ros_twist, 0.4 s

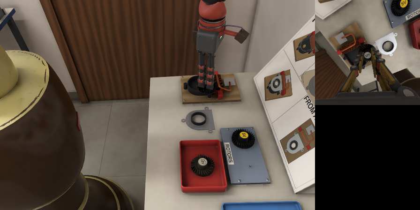R 610 -5 93, -1 0 -100, -65 -76 1, 22. Camera 348 -575 625, 12 69 -71, 96 -25 -8

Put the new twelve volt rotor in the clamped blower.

twist: {linear: {x: -0.006, y: 0.125, z: -0.051}, angular: {x: -0.01, y: 0.00, z: 0.00}}
gripper: {position: 0.000}
